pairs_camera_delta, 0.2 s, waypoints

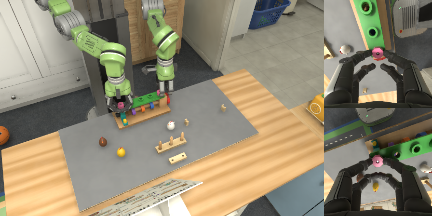R -164 -3 1009, -2 66 75, 99 -11 12, 20, tips 18 -18 146, 18 18 146, -18 5 141, -18 -5 141. L 9 -75 1076, -2 66 75, -19 -74 64, 22, tips 18 18 147, 18 -20 147, -18 -13 145, -18 14 145. Base. Camera 869, 2 -66 -75

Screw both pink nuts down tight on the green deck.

R: position x=-2 y=+0 z=+0 rotation rx=-0.1 ry=+4.0 rz=+4.5 grip=-15 thumb thumb_x=+0 thumb_y=+31 thumb_z=-17 index index_x=+0 index_y=-43 index_z=-28 middle middle_x=+0 middle_y=-31 middle_z=-21 ring ring_x=+0 ring_y=+31 ring_z=-21 | L: position x=+0 y=+0 z=+0 rotation rx=+0.0 ry=-0.2 rz=-0.3 grip=-15 thumb thumb_x=+0 thumb_y=-4 thumb_z=-1 index index_x=+1 index_y=+7 index_z=-2 middle middle_x=+0 middle_y=+0 middle_z=+0 ring ring_x=+0 ring_y=+0 ring_z=+0 | base forward=+0 left=+0 turn_left=+0.0
